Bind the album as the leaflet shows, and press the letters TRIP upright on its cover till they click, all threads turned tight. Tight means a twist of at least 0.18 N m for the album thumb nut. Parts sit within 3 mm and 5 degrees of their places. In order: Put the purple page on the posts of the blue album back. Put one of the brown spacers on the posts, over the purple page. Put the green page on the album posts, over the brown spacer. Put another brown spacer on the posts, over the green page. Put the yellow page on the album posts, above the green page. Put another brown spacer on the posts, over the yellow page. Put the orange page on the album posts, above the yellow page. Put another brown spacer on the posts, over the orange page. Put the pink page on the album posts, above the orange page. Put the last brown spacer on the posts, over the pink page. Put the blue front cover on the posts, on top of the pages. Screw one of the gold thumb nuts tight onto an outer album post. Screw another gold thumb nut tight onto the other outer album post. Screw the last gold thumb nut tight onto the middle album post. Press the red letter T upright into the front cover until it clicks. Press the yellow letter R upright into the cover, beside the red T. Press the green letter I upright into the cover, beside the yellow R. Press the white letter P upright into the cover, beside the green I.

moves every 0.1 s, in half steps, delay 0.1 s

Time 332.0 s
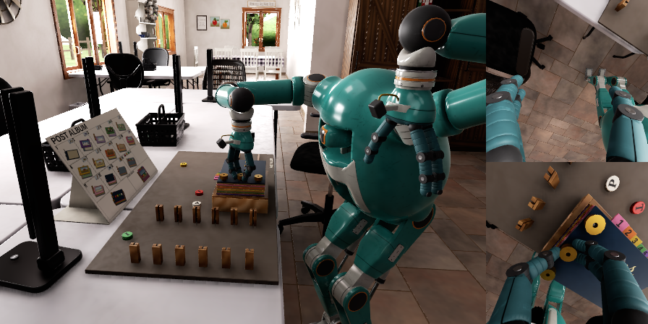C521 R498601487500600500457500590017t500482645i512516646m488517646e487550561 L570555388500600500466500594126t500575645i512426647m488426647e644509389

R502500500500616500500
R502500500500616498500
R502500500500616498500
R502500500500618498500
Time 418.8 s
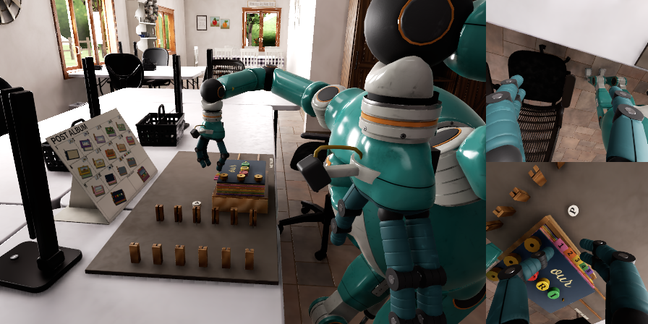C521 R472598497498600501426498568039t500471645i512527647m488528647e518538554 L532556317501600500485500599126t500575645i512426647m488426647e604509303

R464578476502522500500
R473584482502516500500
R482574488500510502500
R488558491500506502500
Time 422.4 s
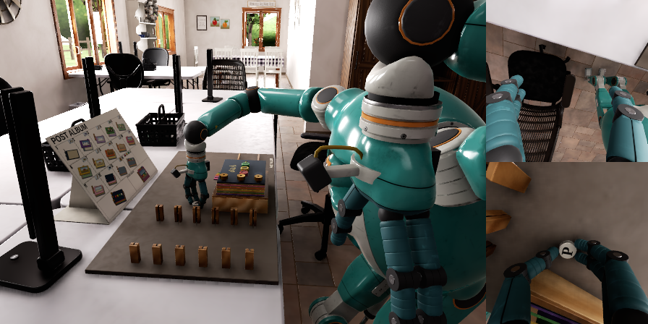C521 R463626492498600502439497579022t500479646i512519647m488518647e510553548 L532555317500600500485500599126t500575645i512426647m488426647e605509303

Rt500502499i500498499m500498499
Rt500516494i500488496m500489496
Rt500528486i500479491m500480491
R500500500m500481492
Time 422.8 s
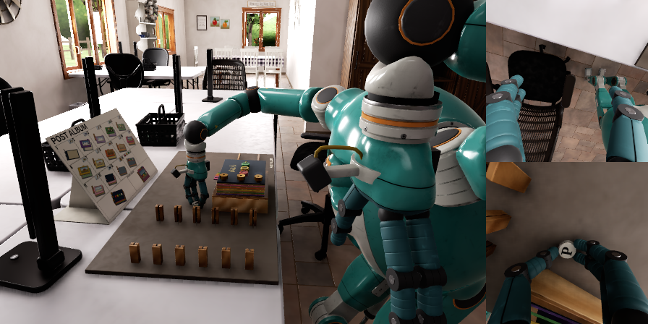C521 R463626492498600502439497579019t500481645i512517646m488516646e510553548 L532555317501600500485500599126t500575645i512426647m488426647e605509303

Rt500523489i500480492
hold
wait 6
R500498500
R500494500
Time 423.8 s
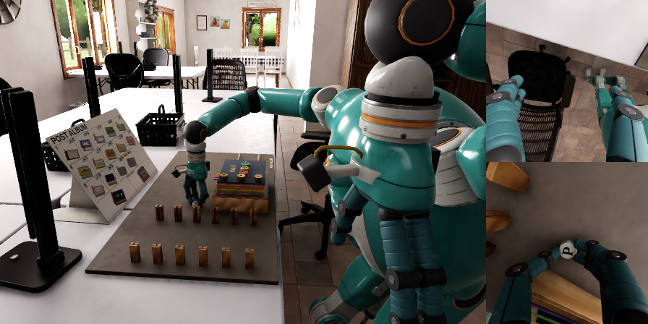C521 R463626492498600502439497579017t500482644i512517646m488516646e510552548 L532555317500600500485500599126t500575645i512426647m488426647e605509303

R500482502500502500500
R503468503500504500500
R509448506500512500500
R513432513500520500500
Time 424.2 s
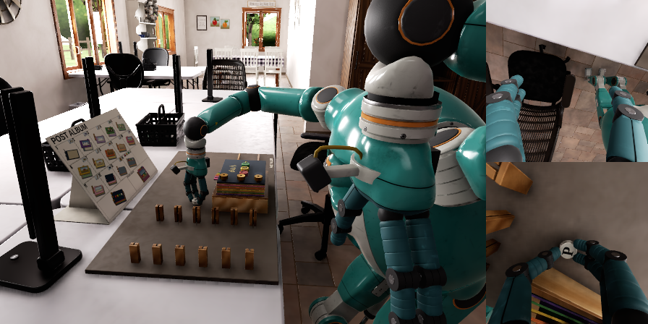C521 R464621492498600502441497580017t500482644i512517646m488516646e511549549 L532555317501600500485500599126t500575645i512426647m488426647e605509303

R517418516500528500500
R522412521500534498500
R525414524498540498500t500523489i500478490m500480491
R529428525498544498500t500526487i500476489m500478490
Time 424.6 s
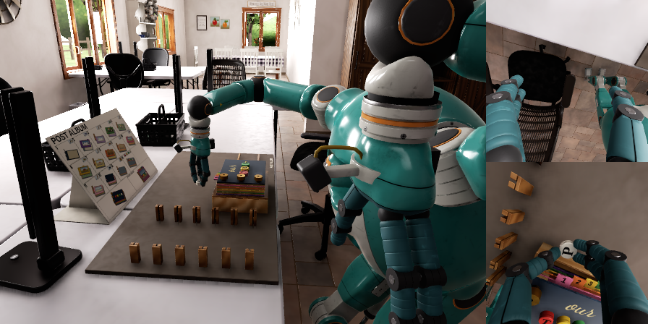C521 R468603496498600502460497592017t500482644i512517646m488516646e517540553 L532555317501600500485500599126t500575645i512426647m488426647e605509303

R533450528500548498500t500529485i500474488m500476489
R536472533500552498500t500531483i500472487m500475488
R539486535500556498500
R539496535500558500500
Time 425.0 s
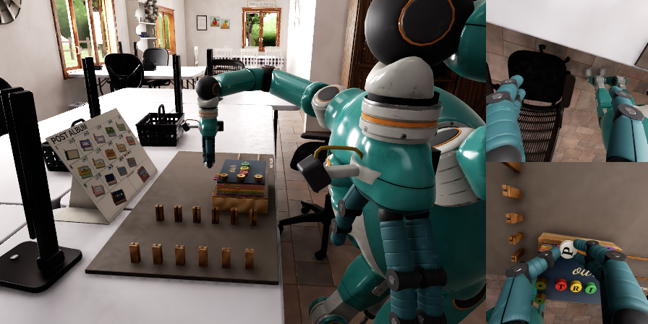C521 R475593503499600502497498600016t500483644i512517646m488515646e526533558 L532555317501600500485500599126t500575645i512426647m488426647e605509303

R541500536500560500500
R541500536500560498500
R539500535500560498500
R539500535500560498500
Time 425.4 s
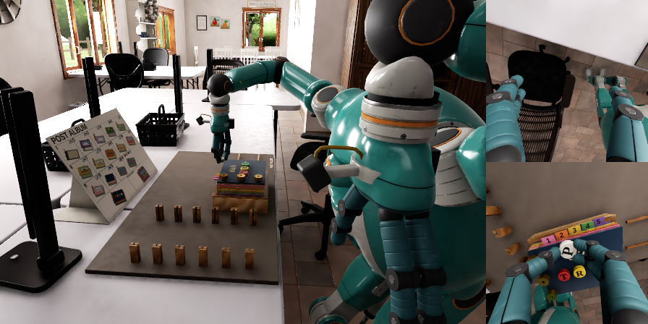C521 R484593510500600502540498591016t500483644i512517646m488515646e538525562 L532555317500600500485500599126t500575645i512426647m488426647e605509303

R541500536500560498500
R541500536500560498500
R539500537500560500500e559464501
R541500536500560500500e560468499
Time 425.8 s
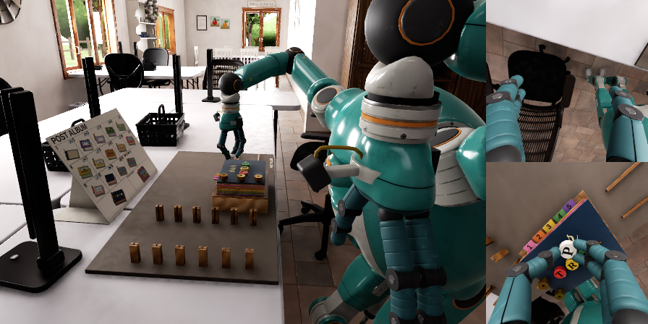C521 R493593518502600502576497565016t500483644i512517646m488515646e550517562 L532555317500600500485500599126t500575645i512426647m488426647e605509303

R538502533500556500500
R534510532502552498500
R527516525502542498500
R521520517500528498500
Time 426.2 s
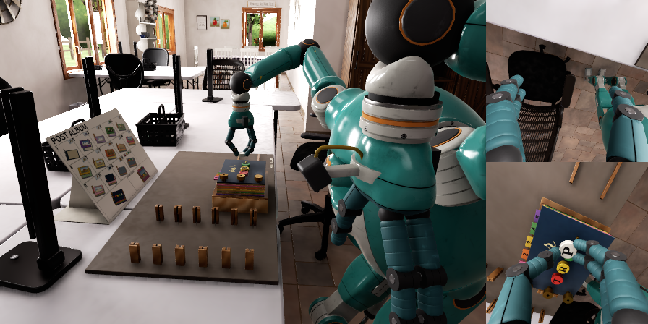C521 R501594525502600502596497529016t500483644i512517646m488515646e560511561 L532555317500600500485500599126t500575645i512426647m488426647e605509303

R512518511500516500500
R505514505
R500508500500502500500
R500504500
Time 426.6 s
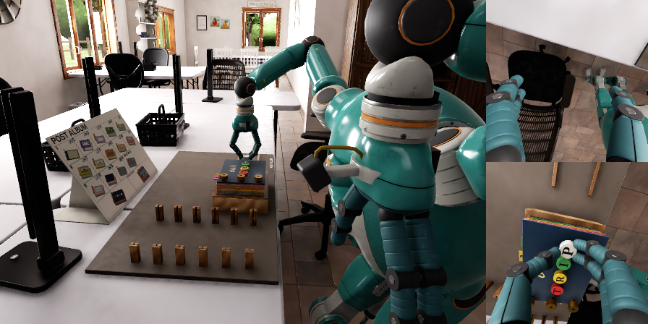C521 R503598527503600501598497519016t500483644i512517646m488515646e561510561 L532555317501600500485500599126t500575645i512426647m488426647e605509303

hold
hold
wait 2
R500502498502498500500
R500504498502496500500
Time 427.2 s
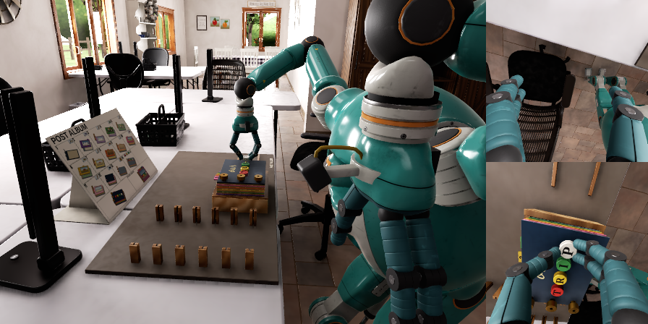C521 R503598527503600501598497518016t500483644i512517646m488515646e560510561 L532555317501600500485500599126t500575645i512426647m488426647e605509303

R502506498500496500500
R502508498500496500500t500530484i500472486
R500510500
R500512500
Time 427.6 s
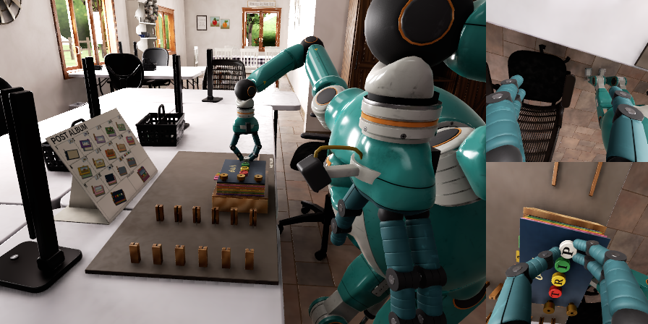C521 R504600527502600502598497521016t500483644i512517646m488515646e560511561 L532555317500600500485500599126t500575645i512426647m488426647e605509303

R500510500
R500510500
R500510500
R500514500
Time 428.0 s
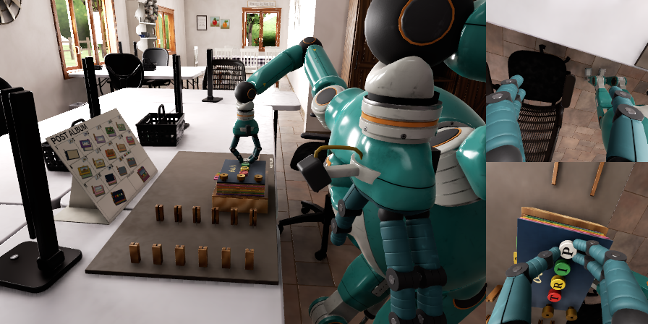C521 R503601527502600502598497521016t500482644i512517646m488515646e559511561 L532555317500600500485500599126t500575645i512426647m488426647e605509303

R500514500
R502514500
hold
Rt500531483i500474488
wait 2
Rt500521490i500482493m500483493
R502510500t500505498i500495499m500496499
R502508500t500499500i500501500m500501500
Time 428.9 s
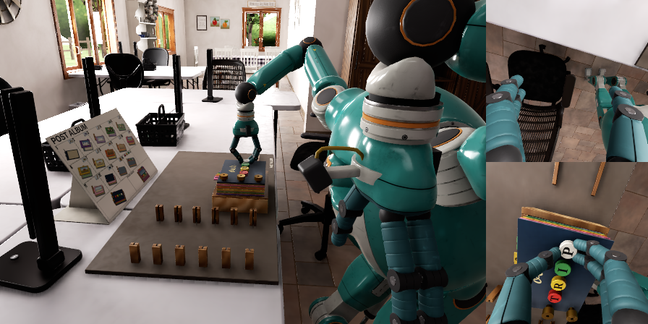C521 R503601527502600502598498521018t500482644i512518646m488516646e559511561 L532556317501600500485500599126t500575645i512426647m488426647e605509303

R500506500t500498500i500502500m500502500
R500504500t500497500i500503500m500503500
R502500500t500494500i500506500m500507500
R502494500t500483501i500516500m500518500
R502486502t500475501i500521500m500522500
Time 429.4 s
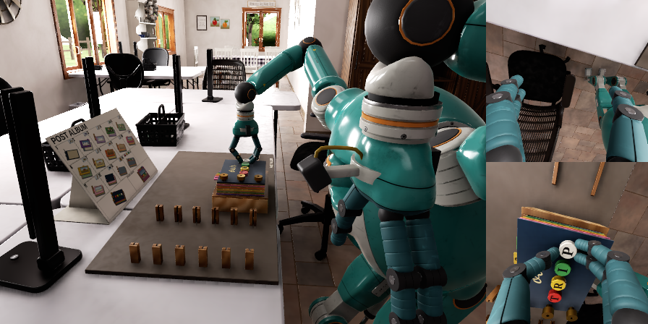C521 R504601527502600502598497521026t500478644i512522646m488521646e559511561 L532555317501600500485500599126t500575645i512426647m488426647e605509303

R502470511t500483501i500514500m500516500
R504458526t500493500m500507500
R512452548t500501500
R518448568e567478486
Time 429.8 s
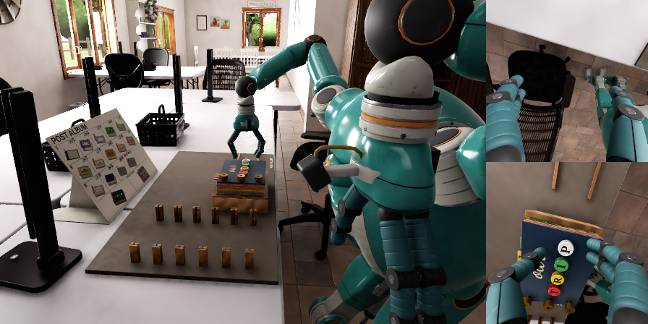C521 R504594531502600502598497521062t500459645i512538646m488538646e567507559 L532555317500600500485500599126t500575645i512426647m488426647e605509303

R520448584e569484485
R523452591500500500500e561486483
R521458587e549488484
R520464576e535494489
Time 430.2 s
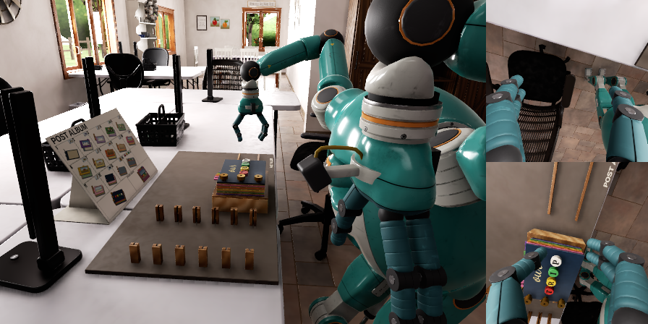C521 R509583549502600502598498521060t500460645i512538646m488538646e580504556 L532555317500600500485500599126t500575645i512426647m488426647e605509303

R514476554
R507484532502500500500
R503492515
hold
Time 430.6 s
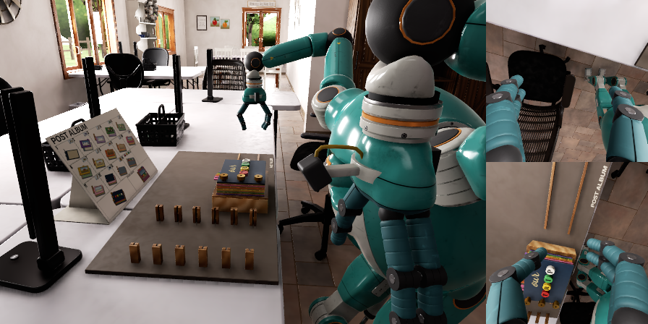C521 R512578559502600502598498521060t500460645i512538646m488538646e583503555 L532555317500600500485500599126t500575645i512426647m488426647e605509303

hold
hold
hold
hold
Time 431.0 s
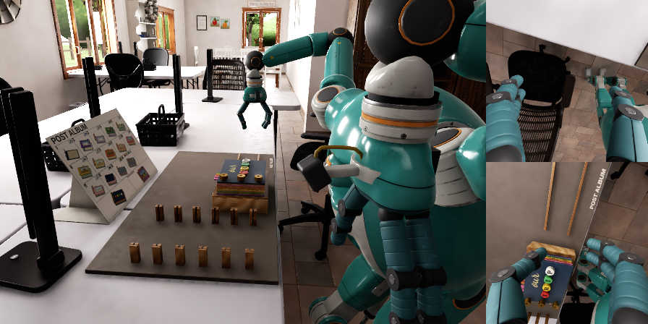C521 R512578559502600502598497521060t500460645i512538646m488538646e583503555 L532555317500600500485500599126t500575645i512426647m488426647e605509303

hold
hold
hold
hold
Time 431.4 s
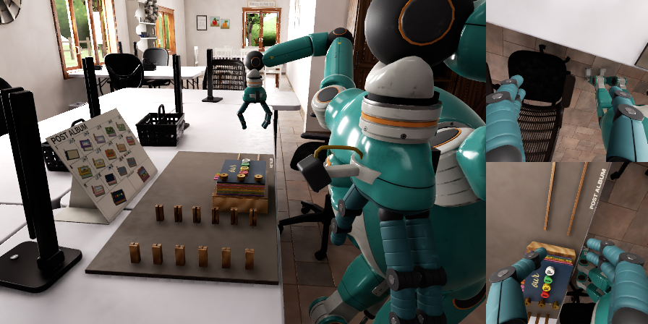C521 R512578559502600503598497521060t500460645i512538646m488538646e583503555 L532555317501600500485500599126t500575645i512426647m488426647e605509303

done
